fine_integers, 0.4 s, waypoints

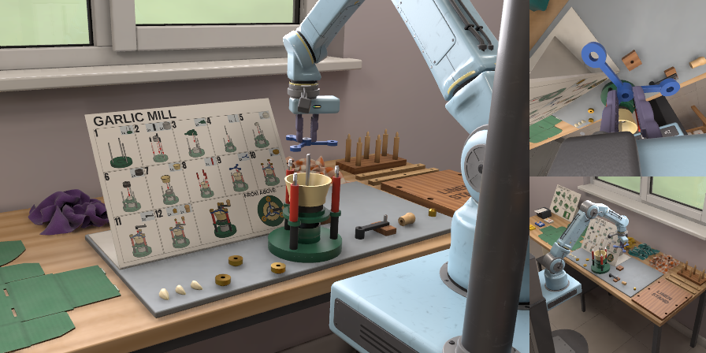R 624 -45 964, 0 0 -100, -36 -93 0, 20. Base. Camera -412 693 1252, 81 -50 -29, -52 -85 1
62430,-4513,96443,30869,-5797,21,1982,0,0,0

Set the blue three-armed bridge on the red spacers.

49932,4442,100221,30841,-5927,30,1207,-2,12,0
